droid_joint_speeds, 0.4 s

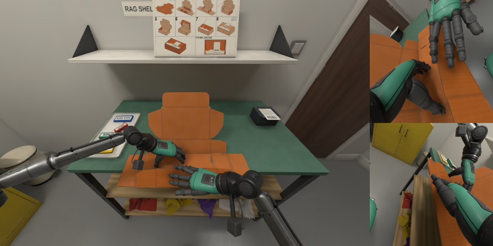R joints -7 19 -17 133 43 -75 -38, 326 -34 828, 8 17 -98, 38 91 19, 28, tips 55 104 75, 26 141 100, 5 154 102, -27 150 85, -40 124 83. L joints 63 50 -75 106 84 -50 -32, 447 67 835, 5 -2 -100, -19 98 -3, 96, tips 16 12 122, 21 -106 124, 5 -107 125, -12 -107 121, -28 -105 102. Torso joints 257. Base. Head 0 33. Camera 136 1 1321, 77 0 -63, 0 -100 0

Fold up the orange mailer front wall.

[-0.64, 0.04, 0.20, 0.19, 0.41, 0.56, -0.50, 0.71, 0.000, 0.000, 0.000, 0.000, 0.000, 0.000, 0.000, 0.000, 0.000, 0.010, -0.013, 0.022, -0.001, -0.003, 0.001, 0.00, 0.00, 0.00, -0.01, 0.01, 0.00, -0.01, 0.08, 0.000, 0.000, 0.000, 0.000, 0.000, 0.000, 0.000, 0.000, 0.000, 0.000, 0.000, 0.000, 0.000, 0.000, 0.000, 0.001, 0.000, 0.000, 0.000, 0.00, 0.00]
